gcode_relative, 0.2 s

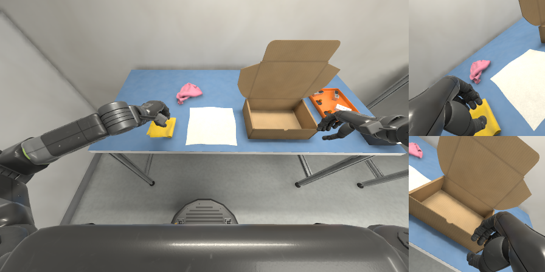R 368 -444 962, 10 10 -99, 100 1 10, 21, tips 15 29 124, 21 65 125, 4 65 125, -13 65 122, -28 67 109. L 442 157 943, 18 -14 -97, -97 14 -20, 20, tips 15 -30 124, 21 -65 125, 4 -64 126, -13 -65 122, -28 -66 109. Base. Head 0 54. Camera 80 -4 1374, 55 0 -83, 0 -100 0

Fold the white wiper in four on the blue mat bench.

T1 G91 G1 X0.0 Y0.0 Z0.0 A0.0 B0.0 C0.0 S20.9
M100 (base) -4.7 -24.9 0.0
